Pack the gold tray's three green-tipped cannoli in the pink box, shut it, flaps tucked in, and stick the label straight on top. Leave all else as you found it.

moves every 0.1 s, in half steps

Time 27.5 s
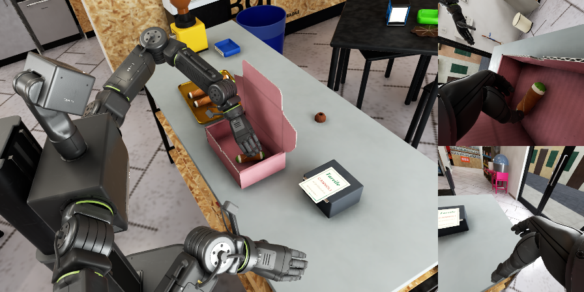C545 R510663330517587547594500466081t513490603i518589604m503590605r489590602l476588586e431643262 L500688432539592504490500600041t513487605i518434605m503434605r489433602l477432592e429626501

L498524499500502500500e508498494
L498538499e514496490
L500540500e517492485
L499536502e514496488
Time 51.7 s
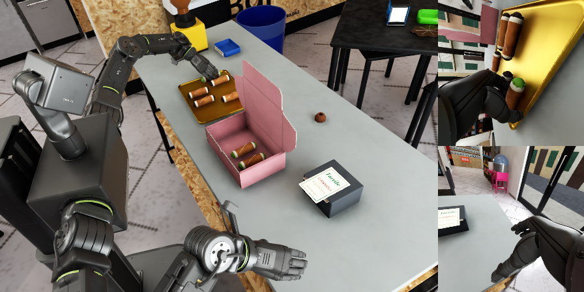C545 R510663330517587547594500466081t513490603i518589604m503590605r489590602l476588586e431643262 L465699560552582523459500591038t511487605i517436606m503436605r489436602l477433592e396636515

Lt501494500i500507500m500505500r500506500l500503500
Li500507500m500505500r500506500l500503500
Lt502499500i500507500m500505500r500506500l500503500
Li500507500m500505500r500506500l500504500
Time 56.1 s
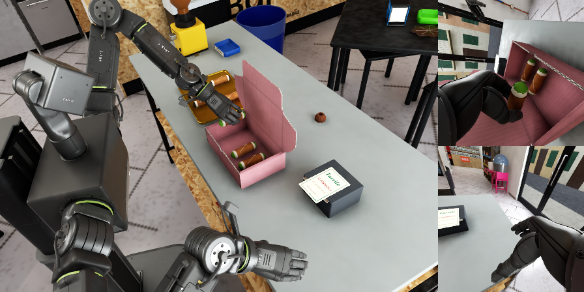C545 R510664330517587547594500466081t513490603i518589604m503590605r489590602l476588586e431643262 L488674452551582526456499590024t511486604i518450606m504448605r490455602l477454592e405590488

L499500497498500499500t501492500i500505499m500501500
hold
L500504500
L501528503t501492499r500501500
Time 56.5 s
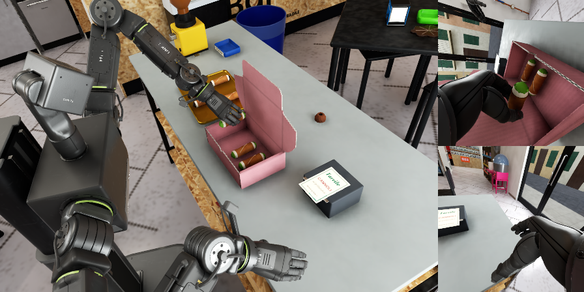C545 R510663330517587547594500466081t513490603i518589604m503590605r489590602l476588586e431643262 L489674452551582526455500590025t511486605i518449606m504448605r490455602l477454592e405591488

L503558503
L503574503
L501576503
L497570501t501491499i499506498
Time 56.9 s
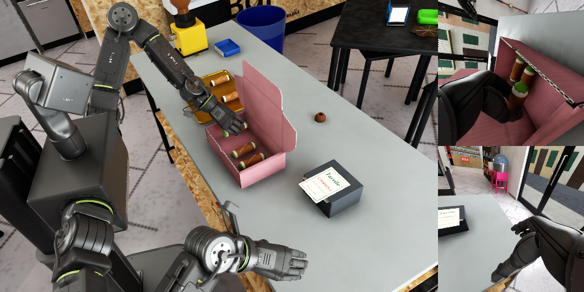C545 R510663330517587547594500466081t513490603i518589604m503590605r489590602l476588586e431643262 L490687452551582526455500590025t511486605i518449606m504448606r490455603l477454592e411600495

L496566501t501492499
L496560501
L497552501
L498534499
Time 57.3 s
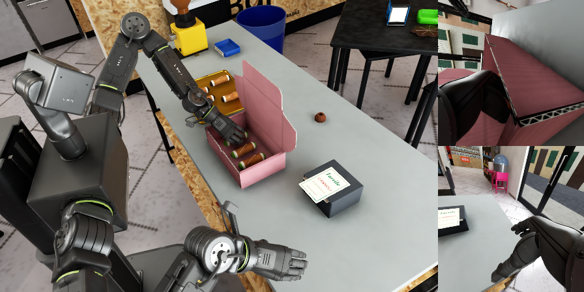C545 R510663330517587547594500466081t513490603i518589604m503590605r489590602l476588586e431643262 L489698453551582526455500590025t511486605i518449606m504448606r490455603l477454592e416611501

hold
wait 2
Lt501490499
Lt501492499i500505499
Lt500497500i500502500m500501500r500501500
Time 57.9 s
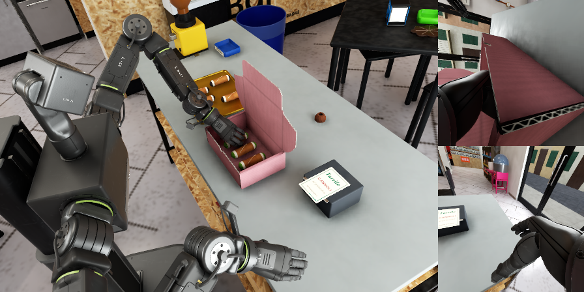C545 R510663330517587547594500466081t513490603i518589604m503590605r489590602l476588586e431643262 L489699452551582526455500590025t511486605i518449606m504449605r489454603l477454592e417614502

Lt500501500i500499500m500499500r500499500l500499500
Lt500502500i500499500m500498500r500498500l500498500
Lt500502500i500498500m500497500r500497500l500497500
Lt500502500i500497500m500497500r500497500l500497500
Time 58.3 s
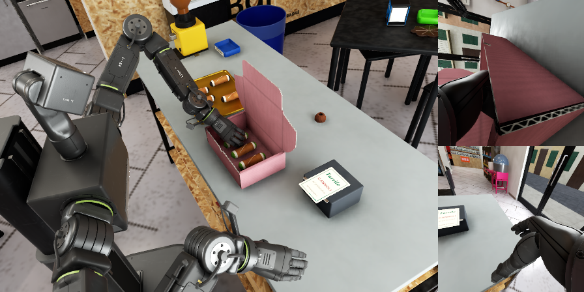C545 R510663330517587547594500466081t513490603i518589604m503590605r489590602l476588586e431643262 L489699452551582526456500590029t511489605i518448606m504446605r489452603l477451592e417614502

Lt501504499i500493499m500493500r500493500l500494500
Lt501506499i500485499m500487500r500484499l499486500
Lt501502500i500487499m500489500l500485500
Lt501498500i500492500
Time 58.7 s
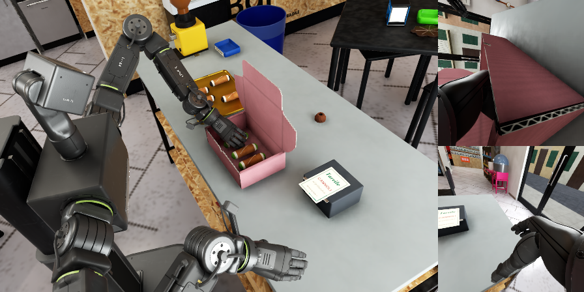C545 R510663330517587547594500466081t513490603i518589604m503590605r489590602l476588586e431643262 L489699452551582526456500590046t512493604i518434605m504435606r489438602l476437592e417614502

Lt501495501r500493500l501492499
Lt500496500r500496500
Lt500497500
Ll500499500
hold
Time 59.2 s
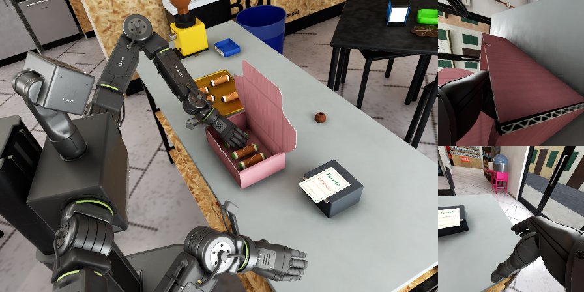C545 R510663330517587547594500466081t513490603i518589604m503590605r489590602l476588586e431643262 L489699452551582526456500590042t513488605i518433606m504434605r489433602l477431592e417614502

L499498502
L499492502
L498468499
L496440499
L496412499
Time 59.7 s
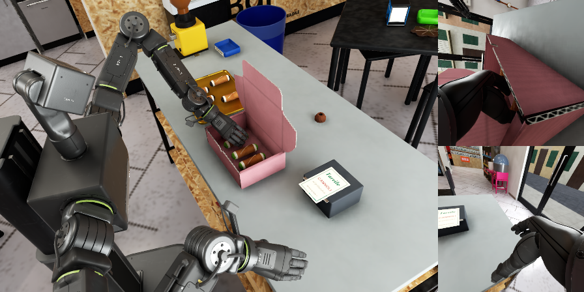C545 R510663330517587547594500466081t513490603i518589604m503590605r489590602l476588586e431643262 L489696453551582525456500590042t513488605i518433606m504433605r489433602l477431592e415609500

L493396502
L487392515
L478396531
L467406550
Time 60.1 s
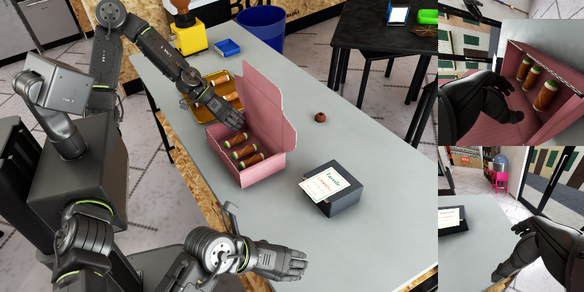C545 R510664330517587547594500466081t513490603i518589604m503590605r489590602l476588586e431643262 L487676454551582525456500590042t513488605i518433606m504433605r489433602l477431592e404593491

L460420565
L459434569
L463448564e428482475
L474468542e454492485
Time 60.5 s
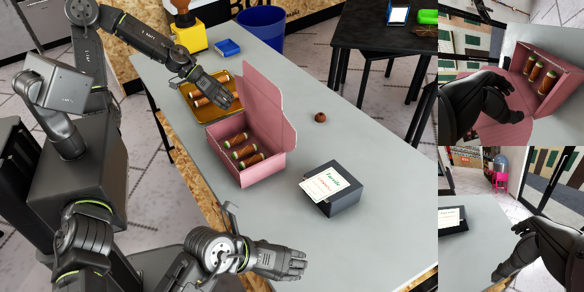C545 R510663330517587547594500466081t513490603i518589604m503590605r489590602l476588586e431643262 L481663466552582525456501590042t513488605i518433606m504433605r489433602l477431592e388585484

L487486521e479498493
Le497498497
hold
hold
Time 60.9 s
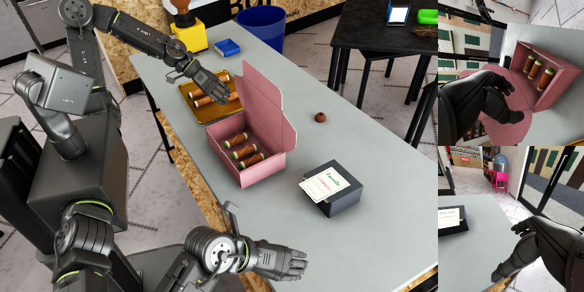C545 R510663330517587547594500466081t513490603i518589604m503590605r489590602l476588586e431643262 L479661468551582525456500590042t513488605i518433606m504433605r489433602l477431592e385585483

B499500501
B491498507
B477494519
B463489532
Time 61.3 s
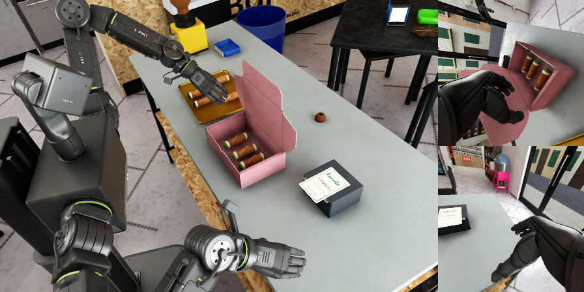C545 R508664332515587547595501468081t513490603i518589604m503590605r489590602l476588586e430644262 L475662469550582527453500588042t513488605i518433606m504433605r489433602l477431592e379585481

B452486541
B448485545
B450486543
B459488535
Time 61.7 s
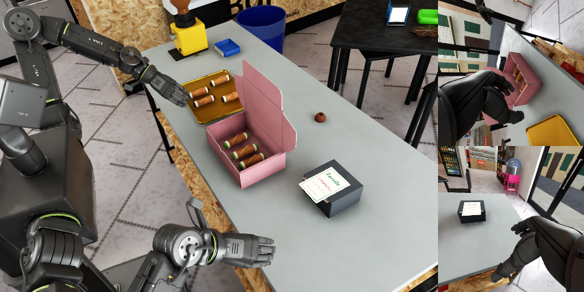C545 R492663338510587549598500480081t513490603i518589604m503590605r489590602l476588586e425644259 L441661469547582533443500582042t513488605i518433606m504433605r489433602l477431592e347585470

B473492524
B489497511
hold
L506504506
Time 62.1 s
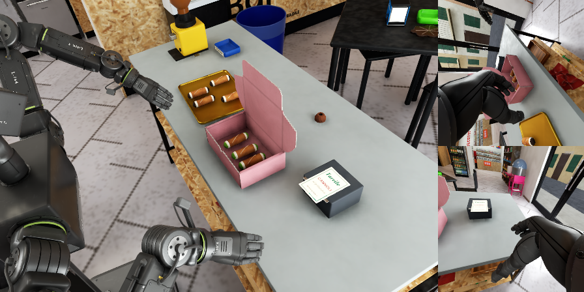C545 R488663339508587549599500484081t513490603i518589604m503590605r489590602l476588586e424643258 L432661469545582535439500579042t513488605i518433606m504433605r489433602l477431592e337585466

hold
hold
hold
hold
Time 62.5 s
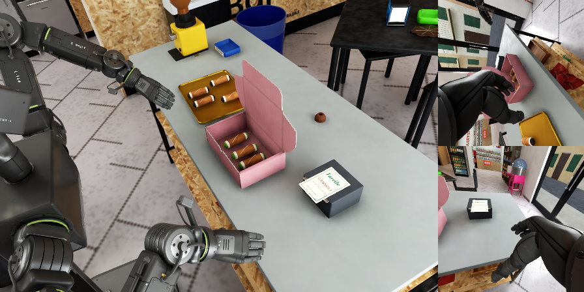C545 R489663340508587549599500484081t513490603i518589604m503590605r489590602l476588586e424643258 L432661469545582535439500579042t513488605i518433606m504433605r489433602l477431592e337585466

hold
hold
hold
hold
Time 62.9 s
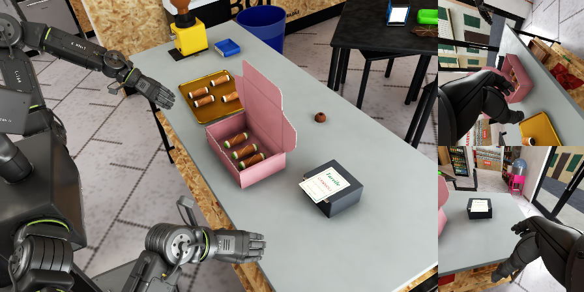C545 R489664340508587549599500484081t513490603i518589604m503590605r489590602l476588586e424643258 L432661469545582535439500579042t513488605i518433606m504433605r489433602l477431592e337585466

hold
L498496506499498497500
L502486520492490491500
L504470539484480484500
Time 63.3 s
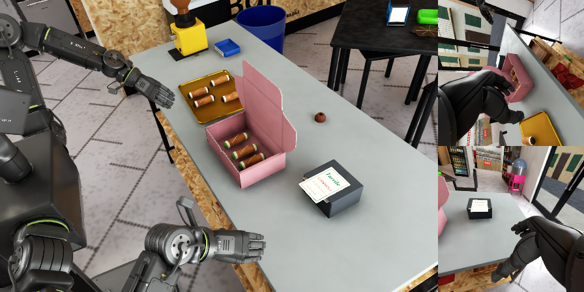C545 R489664340508587549599500484081t513490603i518589604m503590605r489590602l476588586e424643258 L432660470546582535438502578042t513488605i518433606m504433605r489433602l477431592e336586467

L503456562474468475500
L501446584465458466500
L498442606454450460500e430570549
L492446623441444456500e430590555
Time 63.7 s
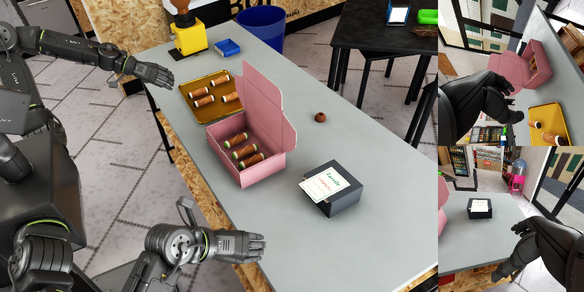C545 R489663340508587549599500484081t513490603i518589604m503590605r489590602l476588586e424643258 L433653481552579531426524563042t513488605i518433606m504433605r489433602l477431592e326595473

L489460635429440452500e434612563
L489482639418440453500
L499512634407444456500
L518544621397450461500
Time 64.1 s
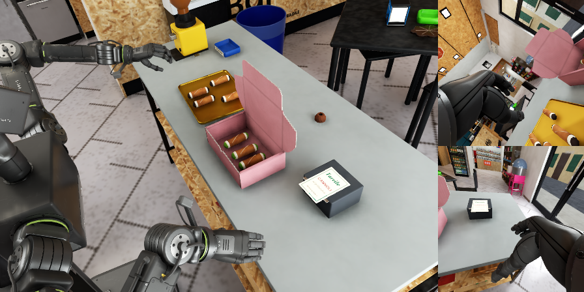C545 R489663340508587549599500484081t513490603i518589604m503590605r489590602l476588586e424643258 L432647508567572515426567506042t513488605i518433606m504433605r489433602l477431592e315616485

L548574599392458470500
L579592574395468481500e570662564
L608598543403478496500e603640552
Re500502500 L626588513413488510500e626606540
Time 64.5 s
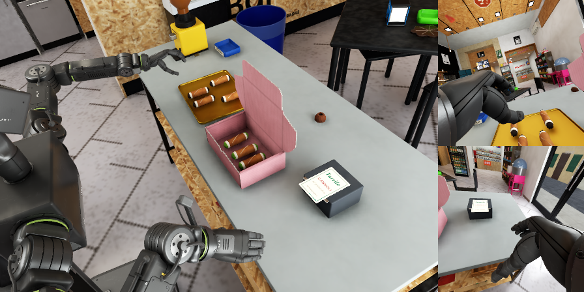C545 R489663340508587549599500484081t513490603i518589604m503590605r489590602l476588586e424643258 L444662521577562486441561447042t513488605i518433606m504433605r489433602l477431592e325645496

L635570484426498521500e642566528
L640540456442508525500e648524518
L636512430455516530500e651494506
L625480416467522531500e644466495
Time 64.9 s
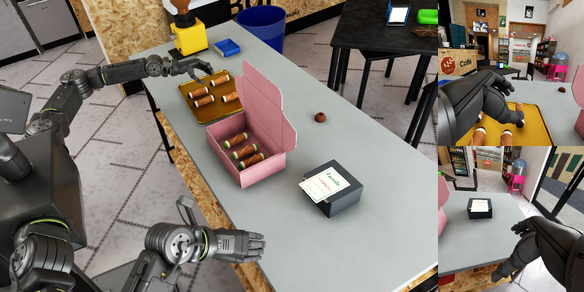C545 R489664340508587549599500484081t513490603i518589604m503590605r489590602l476588586e424644258 L469671515567561458433526431042t513488605i518433606m504433605r489433602l477431592e350653500

Re500498500 L611454409478524531500e633442484
L591432411488524525500e617426474
L572416420495522522500e601416467
L552410428498518518500e579416464
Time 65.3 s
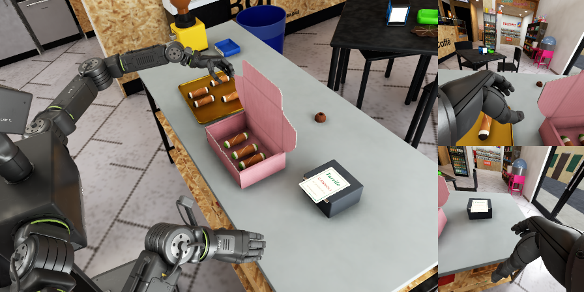C545 R489663340508587549599500484081t513490603i518589604m503590605r489590602l476588586e424644258 L486662499549565442420506440042t513488605i518433606m504433605r489433602l477431592e372642497

L538410441501514515500e565420462
L524416451505512510500e547430465
L515430465505508506500e537442470
L508446475505506504500e522460478
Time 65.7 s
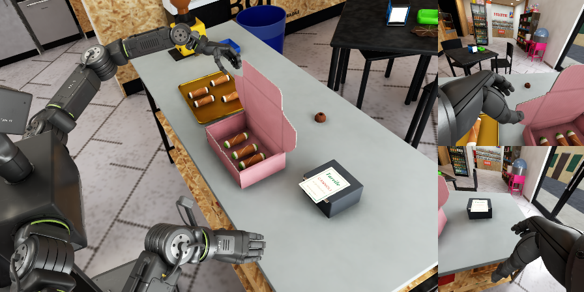C545 R489664340508587549599500484081t513490603i518589604m503590605r489590602l476588586e424644258 L492647490539570440415501447042t513488605i518433606m504433605r489433602l477431592e381629491

L502468486e515476486
hold
hold
hold
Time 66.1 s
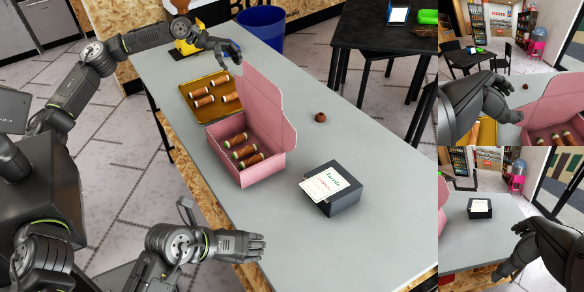C545 R489664340508587549599500484081t513490603i518589604m503590605r489590602l476588586e424644258 L492643488537571440415500448042t513488605i518433606m504433605r489433602l477431592e383625489

R513486525502494501500t500501500i500499500m500499500r500499500l500499500 L496498499t500499500i500502500m500501500r500501500l500502500
R530474550506488500500t500506501i500494501m500493500r500493500l500495503 L496498499499500502500t500495500i500505500m500505500r500505500l500505500
R547462578508482501500t500511501i500489501m500488500r500488500l500492504 Li500505500l500505500
R555456591510480501500t500515501i500486501m500488500r500488500 Lt500499500i500501500m500501500r500504500
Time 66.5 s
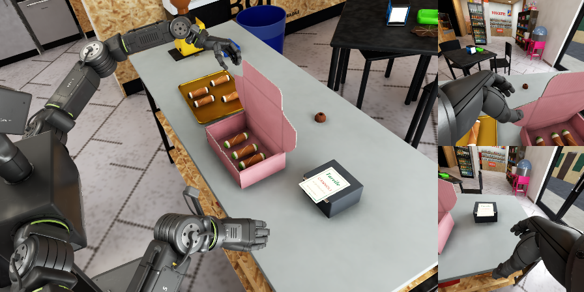C545 R493660347504585552600501490075t513495604i518583605m503583605r490583602l476584588e431640262 L492643488537571440415500448035t513485605i518437606m504437605r489436602l477435592e383625489

R559452598513478500500t500513500i500488500m500488500r500488500l501493503 Lt500494499i500504499m500502499
R559450598513476500500t500512500i500489500m500488500r500488500l501492502 Lt500498500i500501500m500501500
R559450598513476500500t500512500i500489500m500488500r500488500l500488502e564458577 Lt500497500i500503500
R561450599513476500500t500506500i500490500m500489500r500490500l500487501 Lt500494499i500504499m500503500
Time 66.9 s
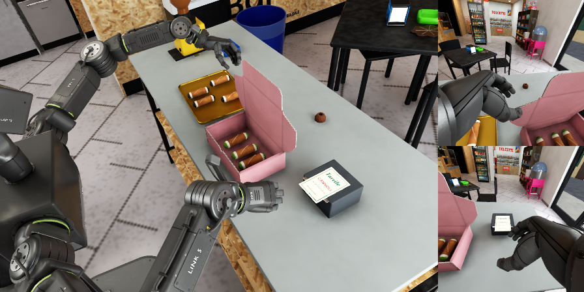C545 R504652365495582557600503505044t513511605i518568606m503568605r490568602l477572592e443632275 L492643488536571440415499448030t513482604i518439606m504438605r489438602l477436592e383625489

R563454600515478499500t500504500i500495500m500495500r500495500l500495500 Lt500501500i499500500m500501500
R564458602515478499500t500503500i500497500m500496500r500497500l500496500 Li500498500
R566466603513478498500t500503500l500498500
R568472603513478500500t500504499i500496499 Li500499500
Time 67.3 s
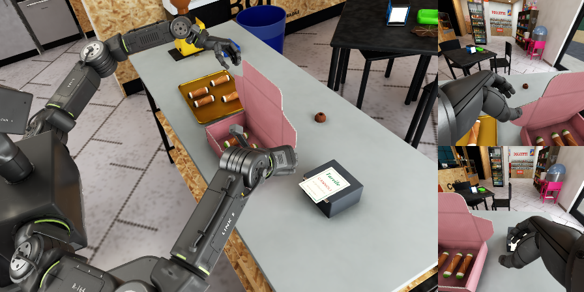C545 R515644383486577562598502520033t513516605i518562606m503561605r490562602l477565592e454628292 L492643488537571440415499448030t513482604i518439605m504440605r489438602l477436592e383625489

R570484604513478500500t501516497i500491498m500495499r500499500
R570492602513480500500t500501500i500501500m500501500l500499500
R566500595511482499500i500503501m500501500
R557506579509486499500i500505501
